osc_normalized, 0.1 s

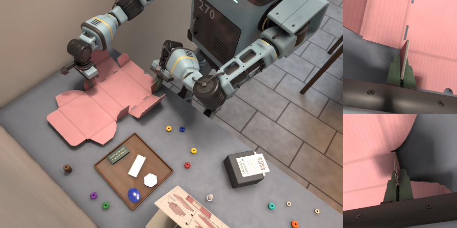R 570 -231 39, 1 1 -100, 19 -98 -1, 2. L 322 -49 31, 46 9 -89, 19 -98 0, 2. Base. Camera 747 522 976, -36 -37 -86, -80 59 8

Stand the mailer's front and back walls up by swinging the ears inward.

[-0.026, -0.002, 0.013, 0.020, -0.112, 0.005, 0.99, 0.009, 0.006, 0.013, -0.024, 0.120, -0.002, 0.97, 0.000, 0.000, 0.000]
